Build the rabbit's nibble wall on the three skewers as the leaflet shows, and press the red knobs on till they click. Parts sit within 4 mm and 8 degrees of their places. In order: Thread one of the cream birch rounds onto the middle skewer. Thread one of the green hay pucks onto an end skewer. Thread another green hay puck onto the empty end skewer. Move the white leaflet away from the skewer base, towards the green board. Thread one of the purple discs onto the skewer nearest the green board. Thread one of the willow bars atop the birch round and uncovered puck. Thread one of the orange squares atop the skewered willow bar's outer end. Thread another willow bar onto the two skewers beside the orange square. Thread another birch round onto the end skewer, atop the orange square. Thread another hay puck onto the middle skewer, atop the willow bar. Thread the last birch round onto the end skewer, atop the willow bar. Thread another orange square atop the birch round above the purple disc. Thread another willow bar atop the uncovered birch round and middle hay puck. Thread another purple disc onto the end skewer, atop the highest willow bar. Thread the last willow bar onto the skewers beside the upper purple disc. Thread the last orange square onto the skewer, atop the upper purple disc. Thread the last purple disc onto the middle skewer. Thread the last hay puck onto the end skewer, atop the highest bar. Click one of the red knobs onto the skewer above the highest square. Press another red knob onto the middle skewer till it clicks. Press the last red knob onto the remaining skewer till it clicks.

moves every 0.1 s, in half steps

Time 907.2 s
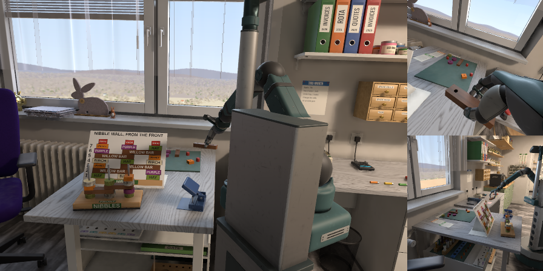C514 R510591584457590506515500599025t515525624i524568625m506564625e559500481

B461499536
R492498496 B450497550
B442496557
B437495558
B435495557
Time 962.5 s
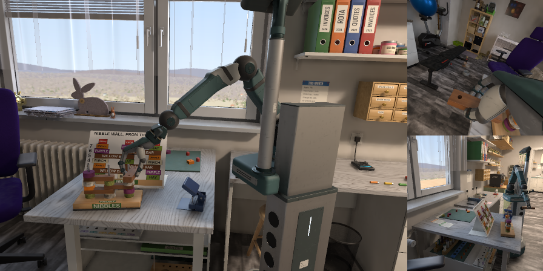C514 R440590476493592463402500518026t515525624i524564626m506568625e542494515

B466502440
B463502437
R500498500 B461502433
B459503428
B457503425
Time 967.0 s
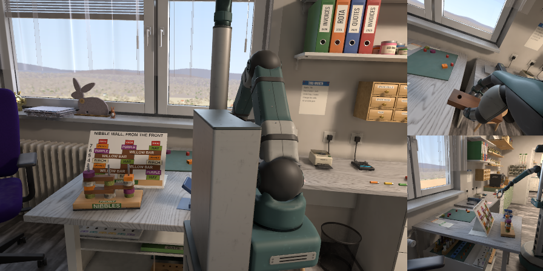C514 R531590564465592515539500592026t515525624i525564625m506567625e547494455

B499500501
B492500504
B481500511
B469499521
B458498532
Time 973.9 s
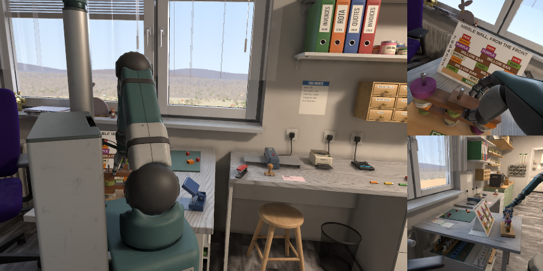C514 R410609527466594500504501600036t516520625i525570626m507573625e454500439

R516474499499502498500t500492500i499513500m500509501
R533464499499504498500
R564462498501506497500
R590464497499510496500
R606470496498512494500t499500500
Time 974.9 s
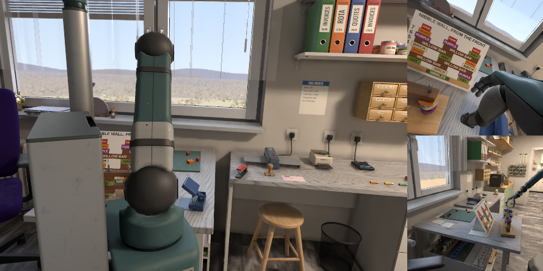C514 R453596524474596505523501597052t515513625i524581626m507580626e470489427

R615490480498516494500
R615490480498516494500
R614490476498516494500
R615492473498516494500
R615494470498516494500
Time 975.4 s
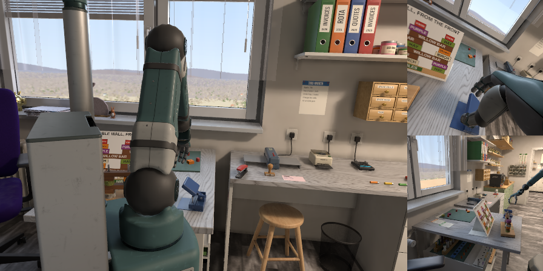C514 R482594518480598507537501593052t515513625i524581626m507580626e478485421

R613496467498516494500
R612494465498516494500
R611496464497516495500
R611498461496518493500
R612498458497518495500
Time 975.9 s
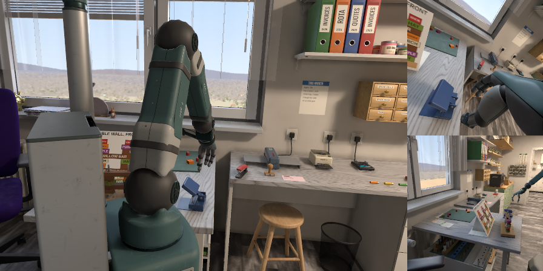C514 R509593509485599508551501586052t515513625i524581626m507580626e485483415

R611498456498518494500
R608500453496516493500
R609502450496516493500
R608502449497518495500
R606504445497518495500
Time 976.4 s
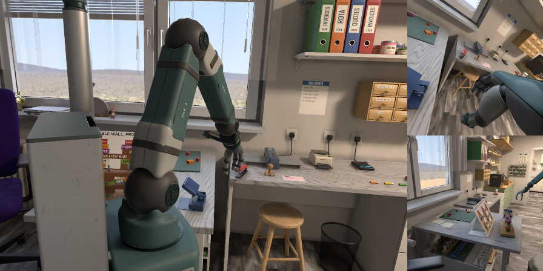C514 R536593497491599507564501577052t515513625i524581626m507580626e491483412

R606506443496516493500
R604508439496516493500
R601512439497516495500
R598516438497516495500
R595520438497516495500
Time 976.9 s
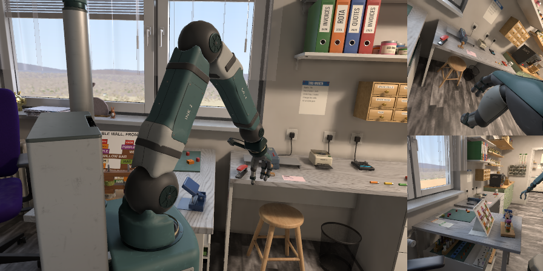C514 R561596482496600505574500567052t515513625i524581626m507580626e498484410

R578528447495512496500
R555532460498508497500
R530524477
R514510488499502498500
hold
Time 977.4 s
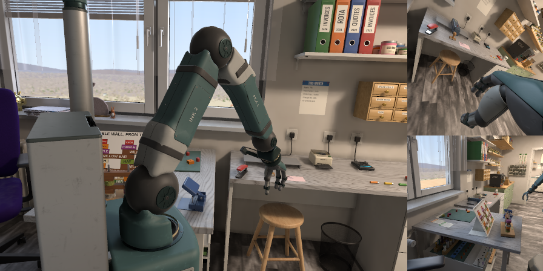C514 R570602475498600503578500563052t515513625i524581626m507580626e505487411

hold
hold
hold
B502500500
B508500499
B516500498
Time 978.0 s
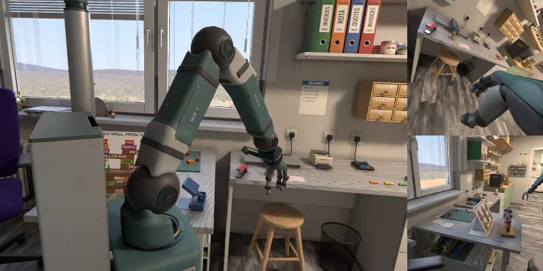C514 R572601475498600503578500563052t515513625i524581626m507580626e506487411

B526500497
B535500496
B543500495
B550500494
R501500502 B556500493
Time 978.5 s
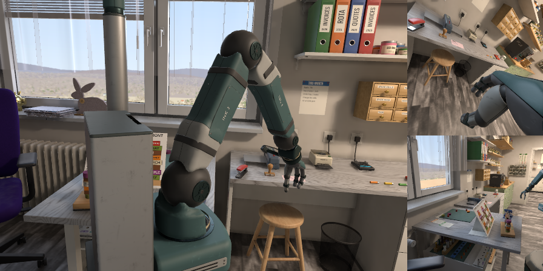C514 R593601483498600503579500561052t515513625i524581626m507580626e523487419

B562500491
B566499490
B570499490
B572499491
B574499491
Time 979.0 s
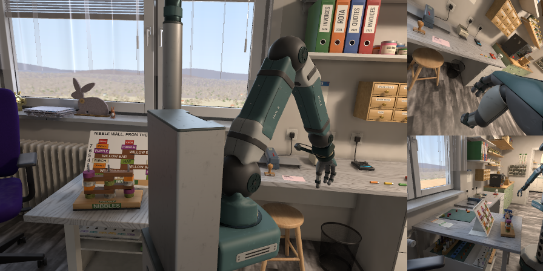C514 R629601493498600503581500558052t515513625i524581626m507580626e556487432

B573499490
B573499491
B570500491
B566500491
B562500491
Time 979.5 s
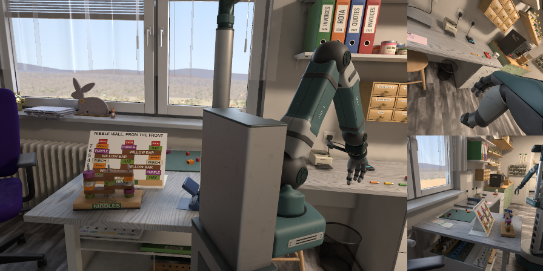C514 R665601503498600503583500556052t515513625i524581626m507580626e591487444

B557499491
B551500493
B543500495
B534500496
B526500495
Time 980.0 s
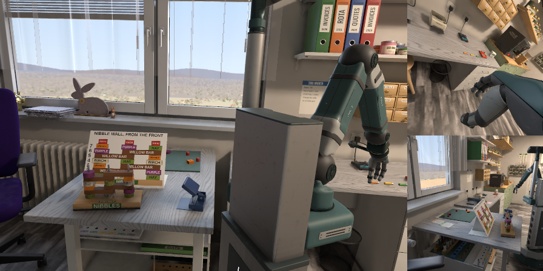C514 R689602509498600503584500554052t515513625i524581626m507580626e615487452

B517500497
B508500498
hold
hold
hold
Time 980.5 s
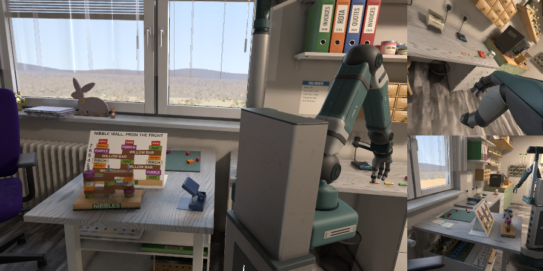C514 R692601510498600503585500553052t515513625i524581626m507580626e619487453

hold
hold
hold
B501500502
B503500507
B506500514
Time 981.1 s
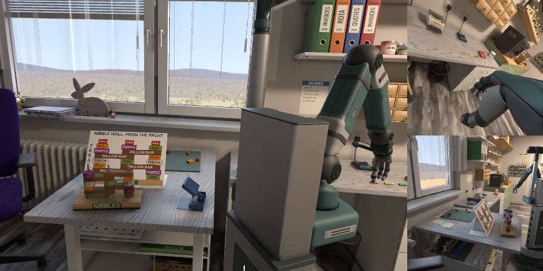C514 R692601510498600503584500554052t515513625i524581626m507580626e619487454

B508500520
B510500526
R498500501 B513500532
B516501538
B518501544
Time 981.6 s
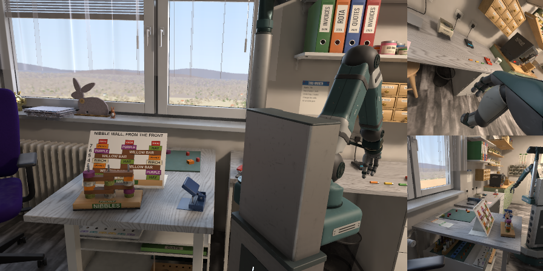C514 R688601524498600503578500562052t515513625i524581626m507580626e622487461

B520501549
B522501553
B524501558
B526502563
R498500501 B528502568
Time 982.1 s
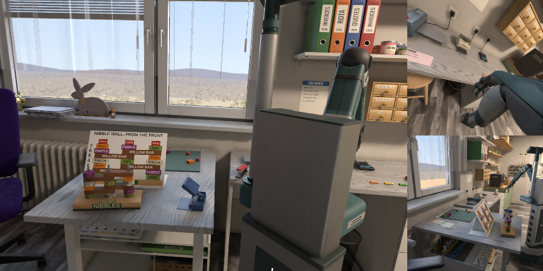C514 R677601550497600502565500576052t515513625i524581626m507580626e624487475

B529502571
R498500501500500500500 B531502573
B532502578
B534503581
B535503585
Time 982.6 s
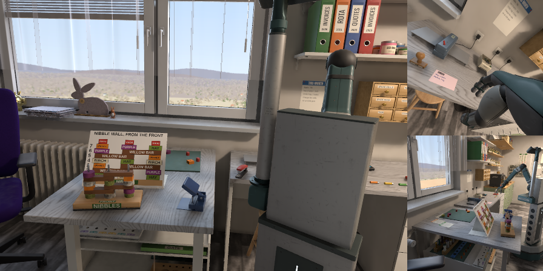C514 R653601581496600502541500591052t515513625i524581626m507580626e623487494

B536503585
B536503586
B536503588
B536503588
B537503589
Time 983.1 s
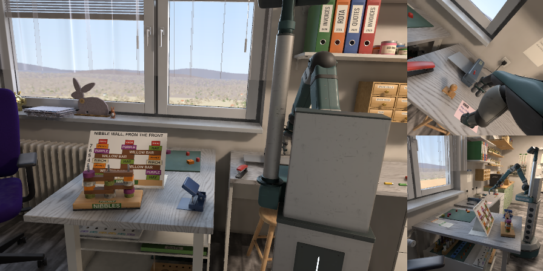C514 R617601607496600500511500599052t515513625i524581626m507580626e616487516

B537504589
B537504589
B537503587
B536503584
B535503584
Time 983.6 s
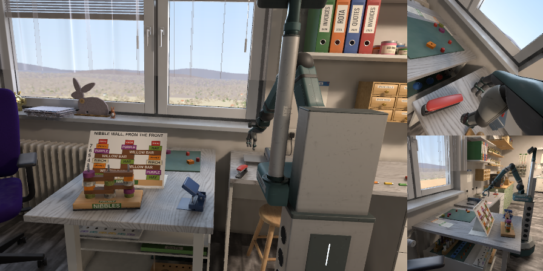C514 R574602622496600499479500598052t515513625i524581626m507580626e602487534

B534503583
B533503580
B532503576
B530503573
B529503569
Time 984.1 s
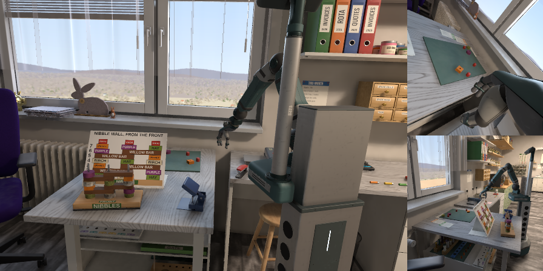C514 R533601622497600498452500588052t515513625i524581626m507580626e585487546

R500500500 B527503564
B525502559
B523502555
B521502550
B519502547
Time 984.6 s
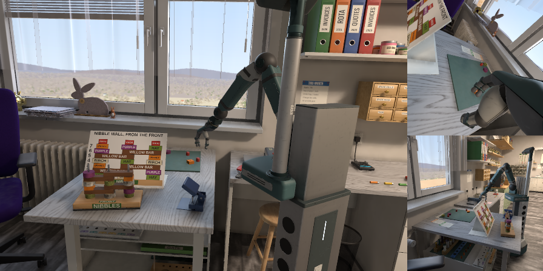C514 R503601614497600497434500575052t515513625i524581626m507580626e570487551

B517502540
B515502535
R501500502 B512501529
B509501523
B507501518
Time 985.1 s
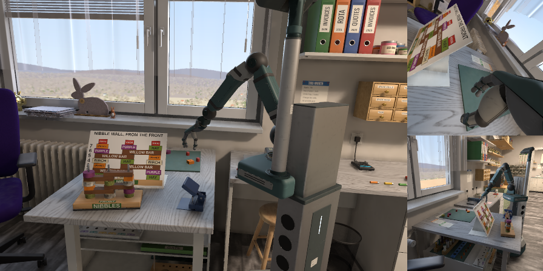C514 R488602608498600497426500567052t515513625i524581626m507580626e561487553

R502498499 B505501513
hold
hold
hold
hold
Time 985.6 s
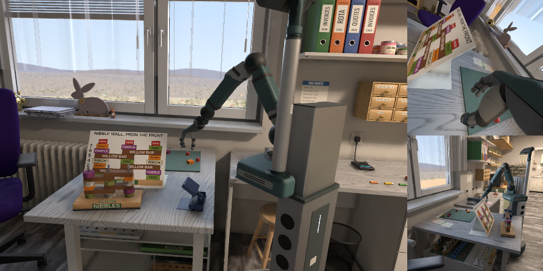C514 R485601607498600497424500565052t515513625i524581626m507580626e560487554

hold
hold
hold
hold
R499496520500504500500
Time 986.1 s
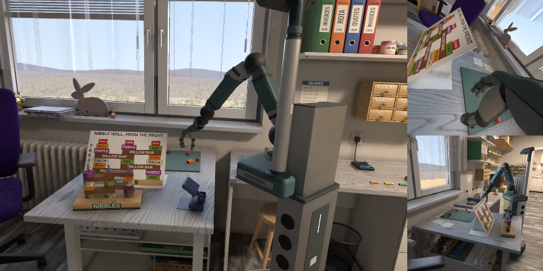C514 R485601606498600497424500565052t515513625i524581626m507580626e560487553

R499494542500508500500t500501500i500499500
R498506569498512501500
R498520590498516501500
R501534601498518501500
R505538603499518503500
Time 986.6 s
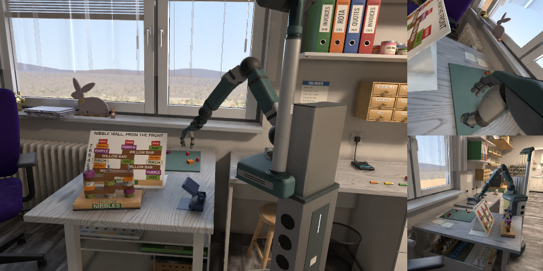C514 R484605624497600496432501573051t515514625i524580626m507580626e556493563

R507542599501516502500
R509546598501514502500
R509552595501514502500
R512556593501514502500
R513564588501514502500
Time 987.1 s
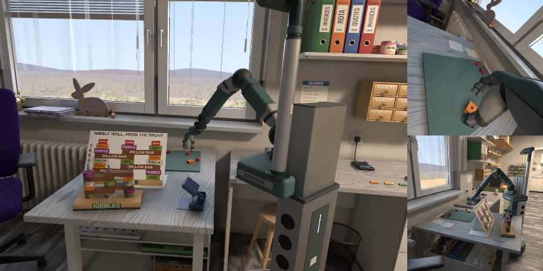C514 R486617648495600496442501582051t515514625i524580626m507580626e550506578

R513568580501512502500
R510562561501510502500
R508552540501506502500
R505538521
R504526509
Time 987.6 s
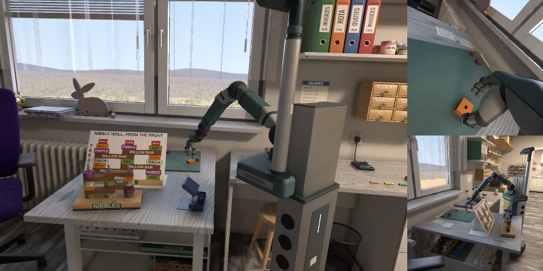C514 R488631662494600496448501586051t515514625i524580626m507580626e547520589

R502512503
R501504502
hold
hold
hold
R503512501496510505500t500505500i500495500m500494500
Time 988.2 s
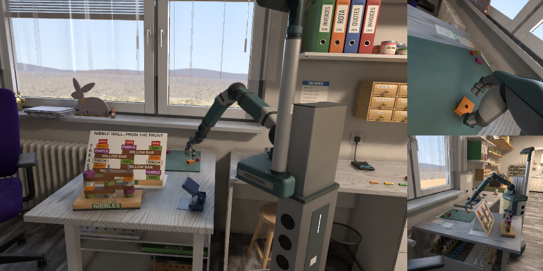C514 R488633662494600497448500586051t515514625i524580626m507580626e547521589

R504524502495518511500
R505532504495520513500t500505500i500494500m500494500
R505530504495518513500t500504500i500494500m500494500
R504528502496512508500t500504500i500494500m500494500
R503524501t500504500i500494500m500499500
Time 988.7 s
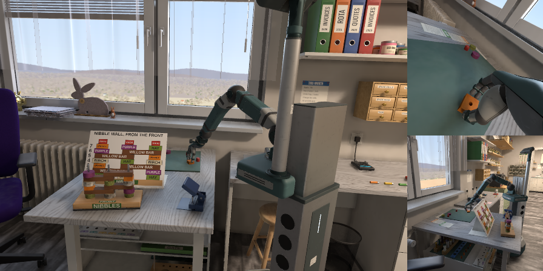C514 R488640663484599493461500592036t515520625i524571626m507571626e547525592

Rt500499500i500493500
R502506499t500504499i500497499m500497499
Rt501511498i499495498m500493498
R500502500t502518496i499493498m499491497
Rt502519496i499492498m499491497
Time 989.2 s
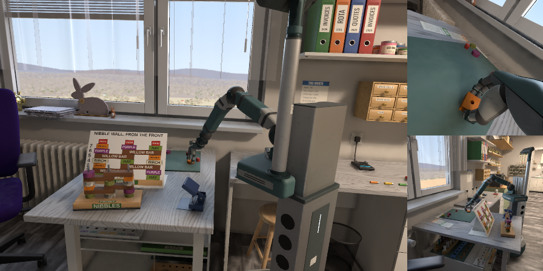C514 R489642663484599493462500592033t515521624i524569625m507570625e546526592

Ri499491498
Rt501518496
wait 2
R500498500
R500494500
R500484500
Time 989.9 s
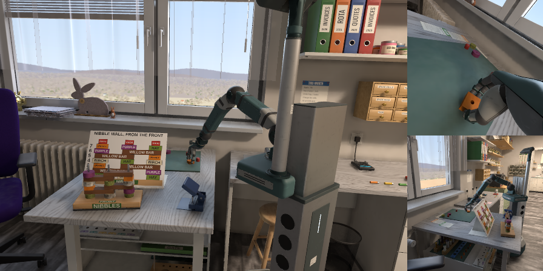C514 R488641663484599493462500592033t515521624i524568625m506569625e546526592

R500468500
R500450500
R500424500
R499404498
R497394492
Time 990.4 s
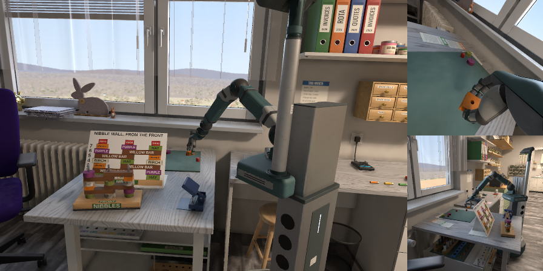C514 R488623663484598493462500592033t515521624i524568625m506569625e550516587

R494394487500498500500
R491394480500496500500
R486396473499496498500
R484400465499494498500
R478406457500492500500
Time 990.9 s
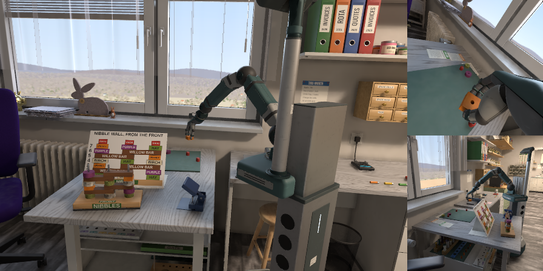C514 R485596656484598493458500591033t515521624i524568625m506569625e555501576

R472412449500490500500
R467416440500490500500
R463426431499488498500
R461434425499486498500
R456442421499484498500
